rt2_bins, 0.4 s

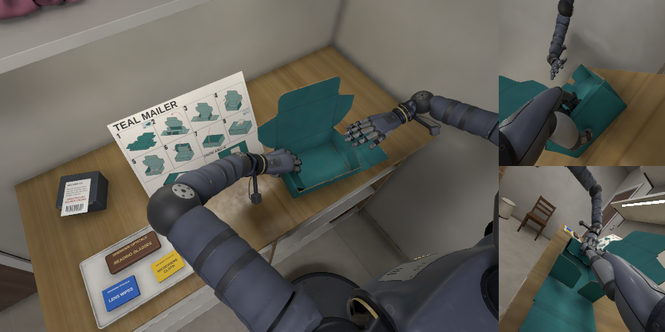R 497 -257 65, -1 50 -87, -1 87 50, 28, tips 56 104 74, 26 141 101, 4 153 102, -18 145 97, -39 121 88. L 517 24 45, 14 -37 -92, 20 92 -34, 33, tips 16 -25 124, 22 -75 126, 4 -71 125, -12 -66 121, -28 -69 109. Base. Camera 145 311 870, 47 -19 -86, -39 -92 -1

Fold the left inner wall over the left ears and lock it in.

0 130 163 121 133 128 137 179 128 128 128 128 126 130 128 128 128 128 128 128 128 128 128 129 160 128 128 128 128 206 128 128 128 128 128 128 128 128 128 128 128 128 128 128 128 128 128 128
